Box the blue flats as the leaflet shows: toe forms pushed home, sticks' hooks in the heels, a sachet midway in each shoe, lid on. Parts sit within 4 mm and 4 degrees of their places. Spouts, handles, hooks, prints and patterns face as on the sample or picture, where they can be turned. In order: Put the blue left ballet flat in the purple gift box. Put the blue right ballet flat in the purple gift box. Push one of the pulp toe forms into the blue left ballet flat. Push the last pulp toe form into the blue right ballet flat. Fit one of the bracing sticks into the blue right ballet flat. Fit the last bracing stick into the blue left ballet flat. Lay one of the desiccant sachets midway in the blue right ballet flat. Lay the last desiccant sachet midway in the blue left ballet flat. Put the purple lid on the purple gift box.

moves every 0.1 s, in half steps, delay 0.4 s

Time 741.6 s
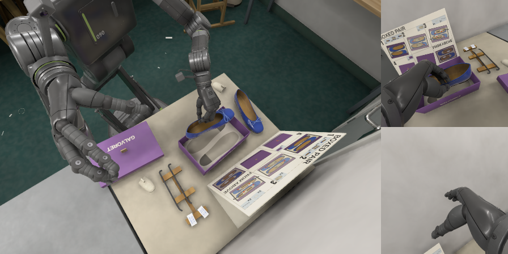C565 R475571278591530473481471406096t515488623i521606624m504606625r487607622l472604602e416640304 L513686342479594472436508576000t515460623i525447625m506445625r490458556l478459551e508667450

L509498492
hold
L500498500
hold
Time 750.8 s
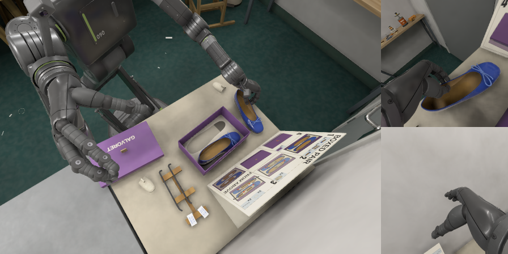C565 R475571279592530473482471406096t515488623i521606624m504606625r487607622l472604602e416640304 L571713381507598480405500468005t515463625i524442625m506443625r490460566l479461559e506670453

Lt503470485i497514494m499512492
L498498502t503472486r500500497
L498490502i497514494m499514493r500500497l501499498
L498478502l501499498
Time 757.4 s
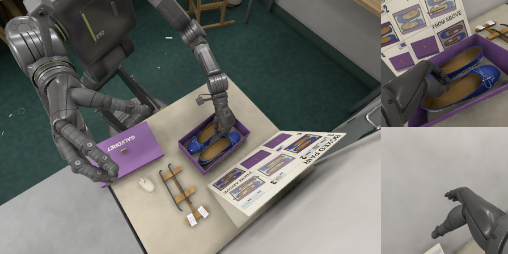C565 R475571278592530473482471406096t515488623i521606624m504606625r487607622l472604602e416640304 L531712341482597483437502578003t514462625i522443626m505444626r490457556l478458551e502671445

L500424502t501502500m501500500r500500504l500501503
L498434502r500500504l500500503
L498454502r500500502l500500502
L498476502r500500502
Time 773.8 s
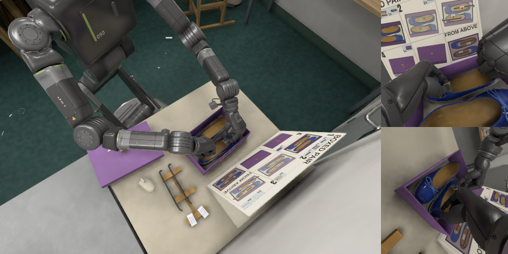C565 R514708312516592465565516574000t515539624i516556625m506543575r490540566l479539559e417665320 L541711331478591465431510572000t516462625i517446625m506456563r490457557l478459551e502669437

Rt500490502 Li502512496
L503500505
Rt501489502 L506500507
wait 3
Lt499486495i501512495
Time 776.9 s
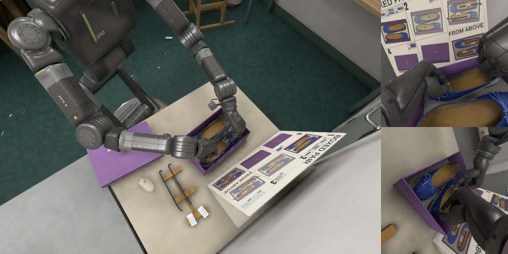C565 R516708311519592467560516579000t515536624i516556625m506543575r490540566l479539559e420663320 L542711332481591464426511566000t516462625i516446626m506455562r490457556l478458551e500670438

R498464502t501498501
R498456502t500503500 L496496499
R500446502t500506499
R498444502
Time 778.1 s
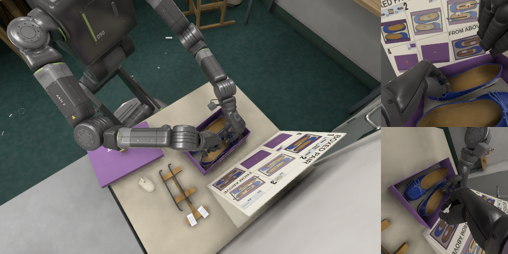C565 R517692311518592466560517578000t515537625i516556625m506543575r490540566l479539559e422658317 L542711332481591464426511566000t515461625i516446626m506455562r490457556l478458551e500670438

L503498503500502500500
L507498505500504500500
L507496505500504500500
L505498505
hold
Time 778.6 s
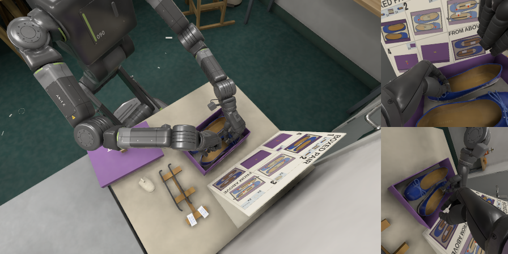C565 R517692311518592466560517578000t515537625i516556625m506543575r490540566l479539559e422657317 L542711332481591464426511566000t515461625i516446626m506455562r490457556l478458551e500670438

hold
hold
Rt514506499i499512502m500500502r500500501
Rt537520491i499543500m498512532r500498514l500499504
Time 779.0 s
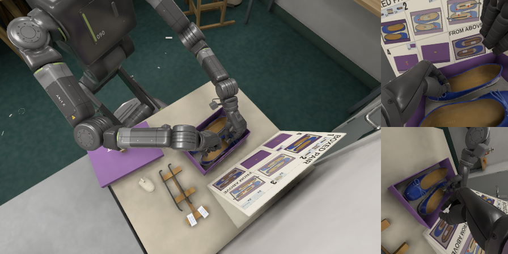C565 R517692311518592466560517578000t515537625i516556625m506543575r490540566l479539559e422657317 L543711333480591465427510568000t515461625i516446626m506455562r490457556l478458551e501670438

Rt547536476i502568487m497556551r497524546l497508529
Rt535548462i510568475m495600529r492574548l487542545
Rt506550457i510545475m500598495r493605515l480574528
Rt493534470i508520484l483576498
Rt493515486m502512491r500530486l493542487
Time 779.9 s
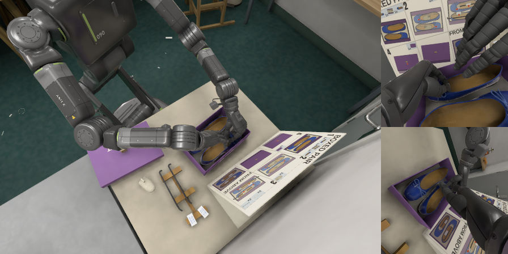C565 R517692311518592466560517578030t562598578i525639602m503648607r482636607l460605600e422657317 L543711333480591465427510568000t515461625i516446626m506455562r490457556l478458551e501669438

R498498500t467456495i499444502m503442453r506429449l516429468
Rt476470493i500474497l506458460
Rt487485494
Rt495495498i500499500m500499494r500500494l504500492
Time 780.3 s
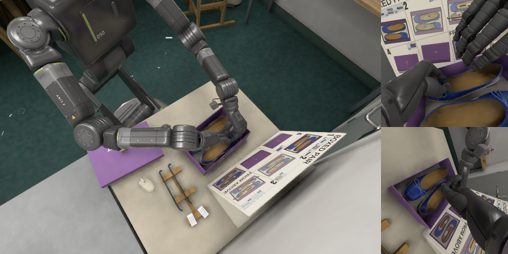C565 R517692311519592466560517578000t555589586i518607623m503601625r484611618l461608597e422657317 L543711333480591465427510568000t515461625i517446626m506455562r490457556l478458551e501670438

R498498502502500500500t499498499i500498499l502501495
R498498500506504501500t498498499i501497499m500500497l501501496
R498498498510508500500t498498499i501496499
R495496495516514501500i501496499
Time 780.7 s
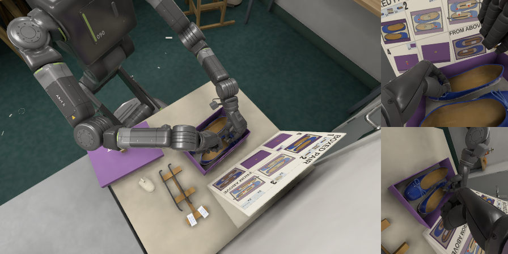C565 R517692311519592466560517578000t524548582i516553626m506543579r490540568l476538565e422657317 L543711333480591465427510568000t516461624i518446626m506455562r490457556l478458551e501670438

R492498491524518499500i500498499
R489500488533524499500i500499500
R489500486540530497500
R486500485544534495500
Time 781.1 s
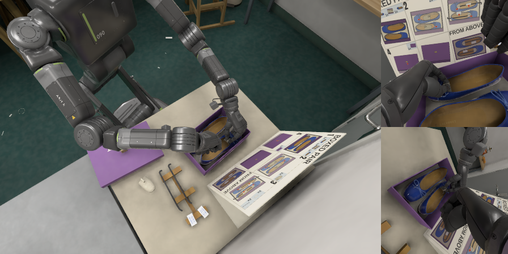C565 R517692311517594469562514577000t522545581i517550625m506543575r490540566l478539560e422658317 L543711333480591465427510568000t516461624i518446626m506455562r490457556l478458551e501670438

R486500483543534493500
R484502483543534491500
R484502485543534489500
R483502487540532485500
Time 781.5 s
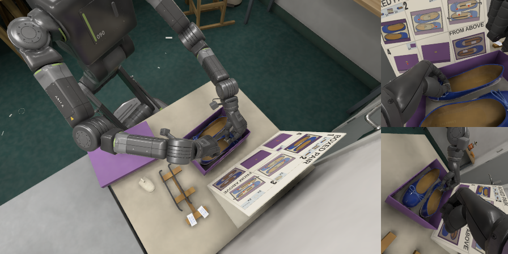C565 R515692309515598488574497568000t521544580i517548625m506543575r490540566l478539560e420659317 L543711333480591465427510568000t516461624i518446626m506455562r490457556l478458551e501670438

R485506487537530484500
R488522490530526487500 Lt501487496
R490538494521518491500
R494538499511510496500
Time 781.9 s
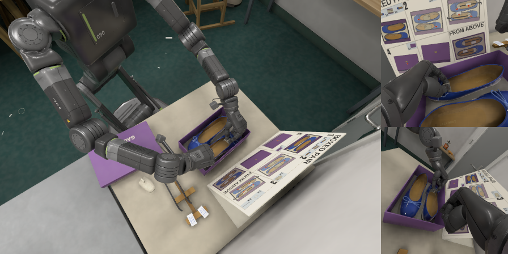C565 R513693307521597514586475544000t521544580i517548625m506543575r490540566l478539560e414665317 L543711333480591465427510568000t516461624i518446626m506455562r490457556l478458551e501670438

R498530502
R501516504
hold
R498500502
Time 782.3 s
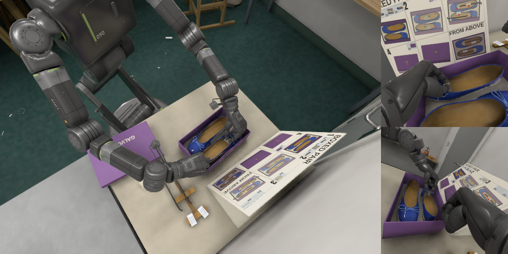C565 R511697305533590530589460521000t521544580i517548625m506543575r490540566l478539560e408672321 L543711333480591465427510568000t516461625i518446626m506455562r490457556l478458551e501669438

hold
hold
hold
R498506502
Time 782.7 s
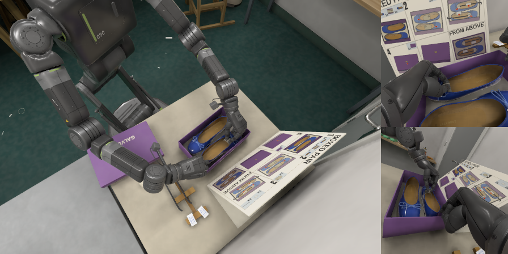C565 R511701305534589531589459518000t521544580i517548625m506543575r490540566l478539560e407673322 L543711333480591465427510568000t516461625i518446626m506455562r490457556l478458551e501669438

R498516502
R498524502
R498522502 Lt502487495i501513495
R500518502
R501510504
R501504504
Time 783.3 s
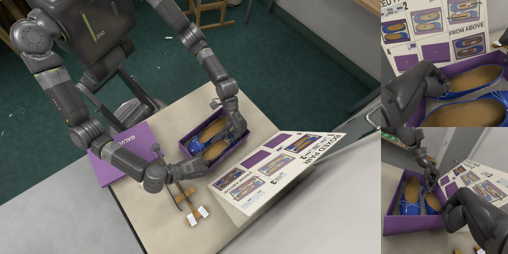C565 R510703305534589531589459518000t521544580i517548625m506543575r490540566l478539560e407674323 L543711333480591465427510568000t516461625i518446626m506455562r490457556l478458551e501669438

R501500504
hold
hold
hold
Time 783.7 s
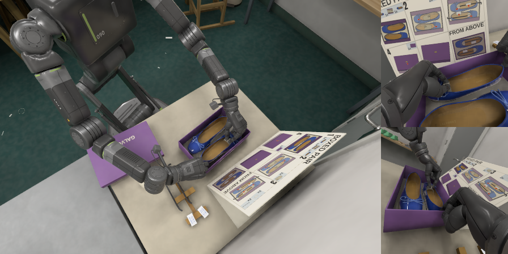C565 R511707305534589531589459518000t521544580i517548625m506543575r490540566l478539560e408674324 L543711333480591465427510568000t516461624i517446626m506455562r490457556l478458551e501669438

R496498501
R494498499
R492498502
R491496506
R496496509
R502496508
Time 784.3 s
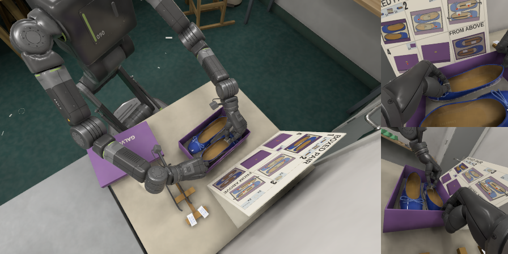C565 R511708305534589531589459518000t521544580i518547624m506543575r490540566l478539560e408674324 L543711333480591465427510568000t516461624i517446626m506455562r490457556l478458551e501669438

L496496501
R503498503 L496496499
L493496497
R501498506
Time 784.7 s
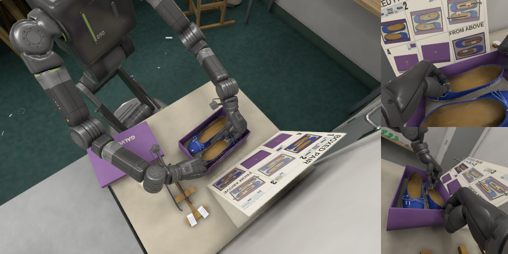C565 R509708306534589531589459518000t521544580i517548624m506543575r490540566l478539560e407675324 L543711333480591465427510568000t516461624i517446626m506455562r490457556l478458551e501669438

L496498499
L496498499
R501498504i499503501
hold
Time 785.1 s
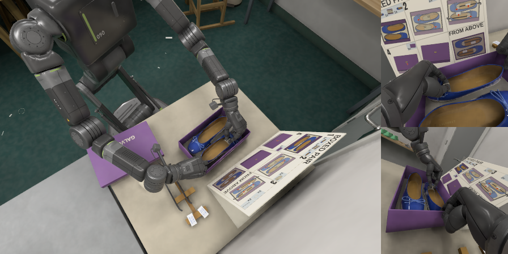C565 R510708306534589531589459518000t521544580i518546624m506543575r490540566l478539560e407675324 L543711332480591465427510568000t516461624i517446626m506455562r490457556l478458551e501670438

Ri499505502 Lt503488496
R501498504
R503498503 L494496499
R507498503i499506502 L493496497
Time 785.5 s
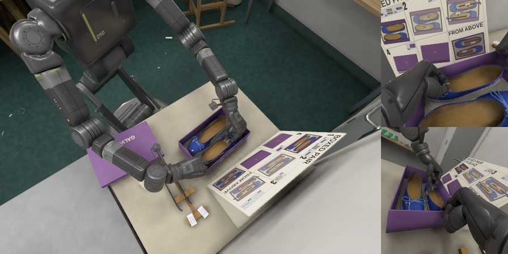C565 R510708306534589531589459518000t521544580i518545623m506543575r490540566l478539560e407675325 L542711332480591465427510568000t516461624i517446626m506455562r490457556l478458551e501670437

R507498505 L493498497
R507498505i498508502 L493498497498502500500
Ri498509503 L493496497
hold
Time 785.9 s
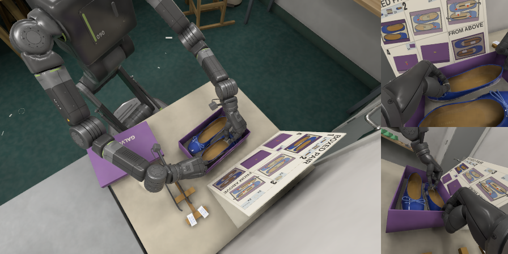C565 R510708306534589531589459518000t521544580i518545624m506543575r490540566l478539560e407675324 L542711332480591465427510568000t516461624i517446626m506455562r490457556l478458551e501670437

hold
Ri498509503
hold
R494498501i498509502
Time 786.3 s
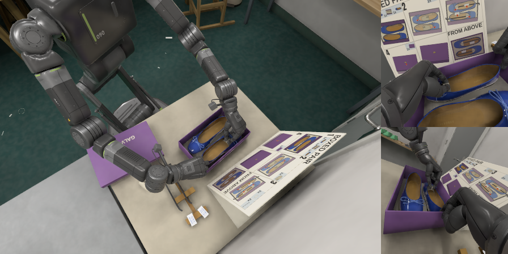C565 R511708306534589531589459518000t521544580i518545624m506543575r490540566l478539560e408674324 L542711332480591465428511568000t516461624i517446626m506455562r490457556l478458551e501670437

R489496498 L494498501
R489488498i498509502
R494476499i499504501
R498466500
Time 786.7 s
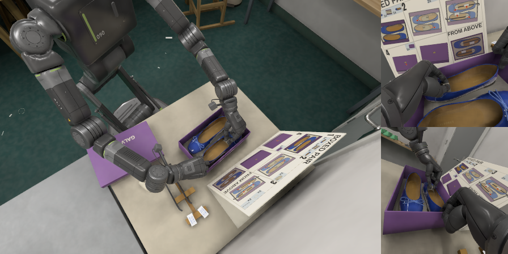C565 R511708306534589531589459518000t521544580i517548624m506543575r490540566l478539560e409674324 L542711332480591464428511568000t516461624i517446626m506455562r490457556l478458551e501670437

R498458500i501495499
R498448500i501493499
R498442502
R498452502i501496499
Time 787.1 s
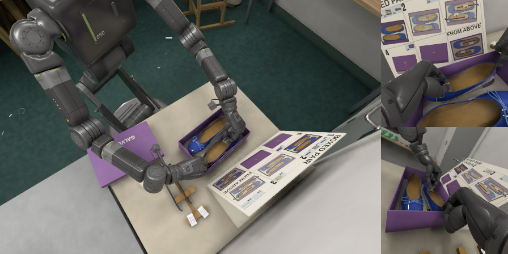C565 R510706305534589531589459518000t521544580i516556626m506543575r490540566l478539560e407675324 L541711332480591464428511568000t517461624i517446626m506455562r490457556l478458551e501670437

R498466502
R498480502
R500488502
R500494502
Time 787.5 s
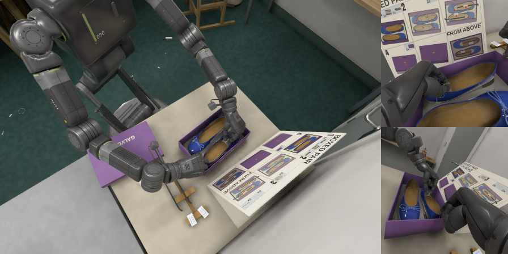C565 R510696305534589531589459518000t521544580i517550625m506543575r490540566l478539560e406673321 L541711332480591464428511568000t517461624i517446626m506455562r490457556l478458551e501670437

hold
hold
R503500503495500503500
R506502507490500508500
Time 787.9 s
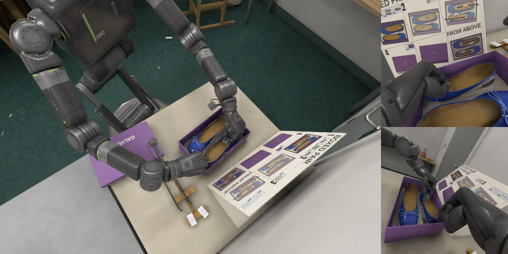C565 R510692305534589531589459518000t521544580i518548625m506543575r490540566l478539560e406672320 L541711332480591464428511568000t517461624i517446626m506455562r490457556l478458551e501670437

R512506510483500518500
R517512513475500526500
R524518515468500533500
R526522517463500537500
R526522515465500536500
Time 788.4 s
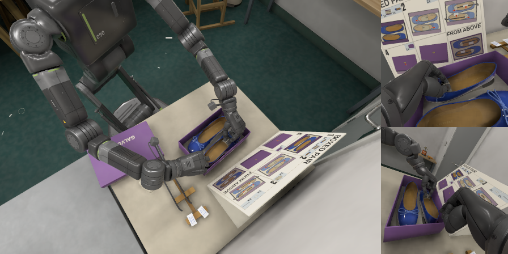C565 R510692305532591528590462520000t521544580i518548625m506543575r490540566l478539560e407671320 L541711332480591464428511568000t517461624i517446626m506455562r490457556l478458551e501670437

R521524514469500529500
R512534510479500519500 L498496502
R503542505491500508500
R498538502497500503500
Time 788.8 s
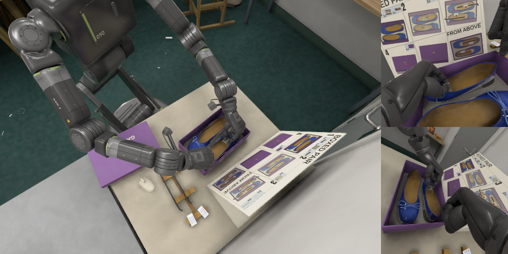C565 R514697307511599508596487525000t521544580i518548625m506543575r490540566l478539560e414666319 L541711332480591464428511568000t517461624i517446626m506455562r490457556l478458551e501670437

R498528500
R496514499500500500500
R491504496
R489498498 L498498502500502500500
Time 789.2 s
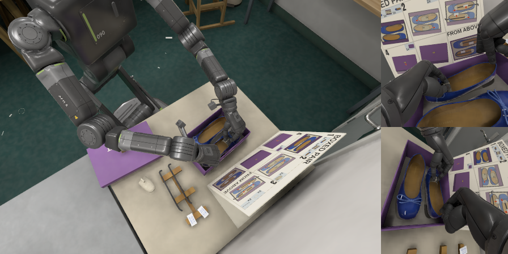C565 R517704308496600493597505526000t521544580i518548625m506543575r490540566l478539560e421663321 L541711332480591464428511568000t517461624i517446626m506455562r490457556l478458551e501670437

R488496503 L500498502500506500500e510490500
R487498505 L500496502500508500500
R489498504 L501496504500506500500t500488496
R491498504i500498499 L501496504500504500500
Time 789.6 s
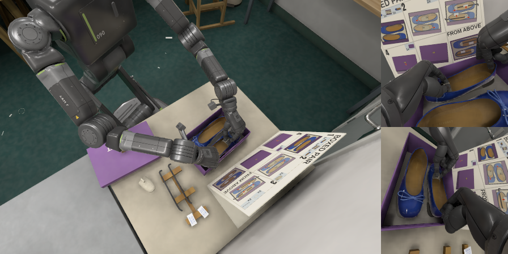C565 R516708308496600493596506526000t521544580i518548625m506543575r490540566l478539560e421664321 L541711332480591464428511568000t517461624i517446626m506455562r490457556l478458551e501670438

Ri500497499 L501498504
Ri500496499
Ri500498499
Ri500497499
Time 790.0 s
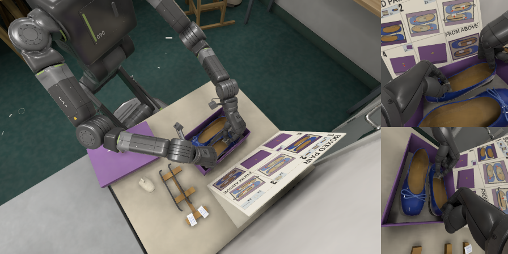C565 R514708308496600493597506526000t521544580i517550625m506543575r490540566l478539560e418665321 L541711332478591465431510571000t517461625i517446626m506455562r490457556l478458551e502669438

Ri500496499
hold
hold
R496498499i500496498 L503498503
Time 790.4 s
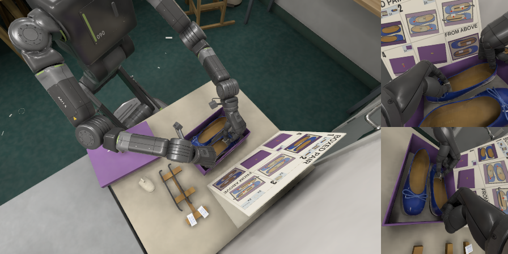C565 R513708308496600493596506526000t521544580i517550625m506543575r490540566l478539560e418666321 L541711332478591465431510572000t517461625i517446626m506455562r490457556l478458551e502668438

L503498505
R493498497
Ri500497499 L503500505
R495496495
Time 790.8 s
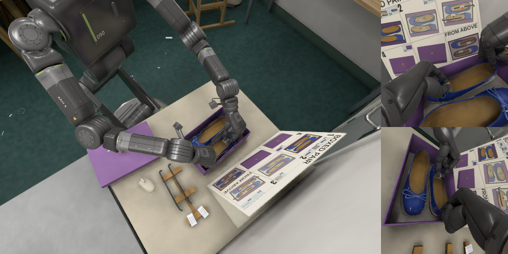C565 R513708308496600493596506526000t521544580i517549625m506543575r490540566l478539560e418666321 L541711332478591465431510572000t517462625i517446626m506455562r490457556l478458551e502668438

hold
Ri500497499 L501500506
hold
hold
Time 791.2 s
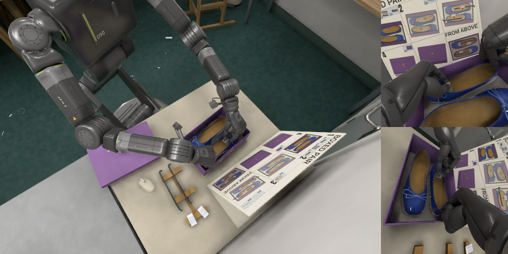C565 R513708308496600493596506526000t521544580i517548624m506543575r490540566l478539560e418666321 L541711332477591465431511572000t517462625i517446626m506455562r490457556l478458551e502668438

Ri501495498
R495498497 L503500505
hold
Ri500496499
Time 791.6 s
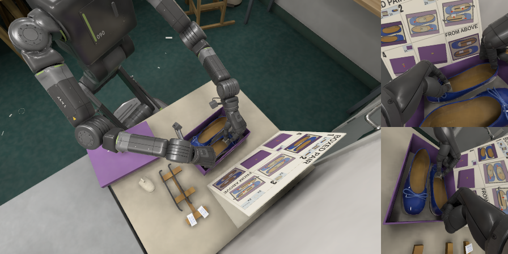C565 R513708308496600494596506526000t521544580i517550625m506543575r490540566l478539560e418666321 L541711332478591465431511572000t517462625i517446626m506455562r490457556l478458551e502668438

Ri500497499
Lt498488496
R498498498i500496498 L501502504
R500498502 L498502502
hold
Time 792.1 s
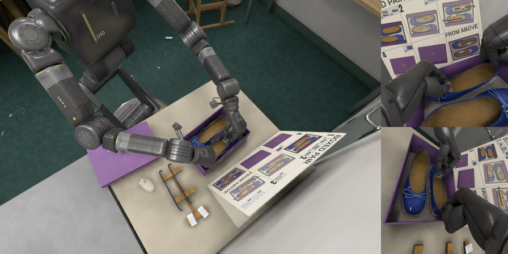C565 R513708308496600494596506526000t521544580i517548625m506543575r490540566l478539560e417666321 L542711332477591465431511572000t517462625i517446626m506455562r490457556l478458551e502668438

R500496500i500496498
hold
Ri500496498
hold
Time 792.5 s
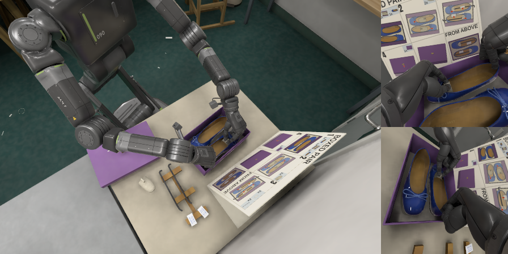C565 R513708308496600493596506526000t521544580i517547624m506543575r490540566l478539560e418666321 L541711332478591465431511572000t517462625i517446626m506455562r490457556l478458551e502668438

hold
R500496498 L500498502t498490497i501511496
R502496498 Lt498491497i501510496
R504496499i500498498 Li501509497
R502496502i500501500 Lt499492497m500500501r500501500l500501501
Li501508497
R501498504i499503500 Lm500501502r500501501l501501501
Ri500501500 Lt498493498l501500501
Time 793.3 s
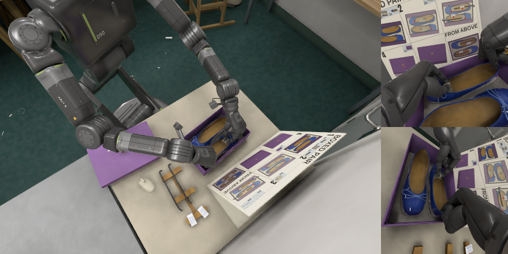C565 R514708308496600493597506526000t521544580i518545624m506543575r490540566l478539560e418665321 L541711331478591465431510572000t516462625i517446626m506455562r490457556l478458551e502668437

Lr500500501
Ri499502500 Lm500500501r500500501
Li501507498m500500501l500500501
Ri499503500 Lt499493498
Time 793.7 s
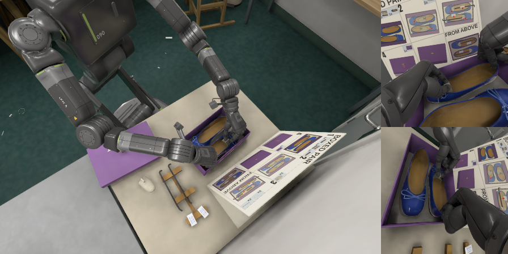C565 R514708308496600493597506526000t521544580i518546624m506543575r490540566l478539560e419665321 L541711332478591466431510572000t516462624i517446626m506455564r490458557l478459551e502668437

Ri499503501 Lt499496499i500504499
Ri499504501 L498496500t500501500i500501500m500500499l500500499
R501494504i499506501 Lt500501500i500499500
R502488508i498506501 Lt500502500
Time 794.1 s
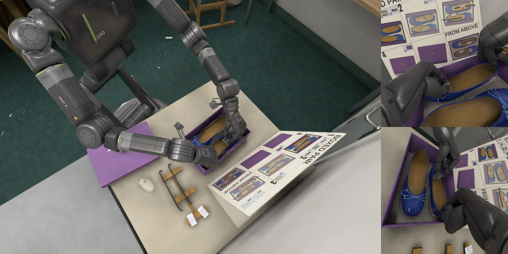C565 R514708308496600493597506526000t521544580i518546624m506543575r490540566l478539560e419665321 L541711332478591466431510572000t516462625i517446626m506456565r490458558l478459552e502668437

R502480510i499504501 L498490502t500502499i500498499
R499470506i500502501 L498480502t500503500i500497500
R498454502i500501500 L498466502t500502500i500497500
R498438500i500501500 L498456500t500501500m500501503r500500502l501501502
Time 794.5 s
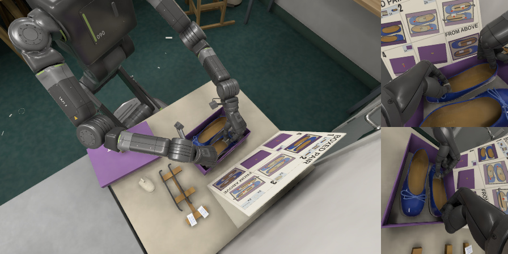C565 R515707309496600493597506526000t521544580i517547624m506543575r490540566l478539560e419665321 L541711332478591466431510572000t516464625i517445626m506456564r490458558l478459552e502668437

R500436502i500499500 L498444500i499499500m500502504r500502503l501501504
R500450502 L498430500t499499500i499499500m500501507r500501503l500501503
R498468502 L500430500l501502503
R498480500 L500446502m500499504r500500502l501502503
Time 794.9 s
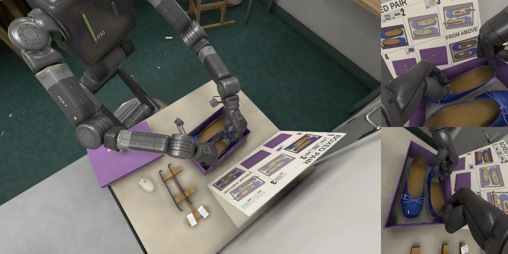C565 R515701310496600493596506526000t521544580i517548625m506543575r490540566l478539560e419664320 L541707332478591465431510572002t516466625i517442626m506456564r490458558l478459552e503668438

L498468502500502500500m500500502r500500502
L498482502m500500502r500500502
L498492500m500500502r500500502l500500501
Lr500500502
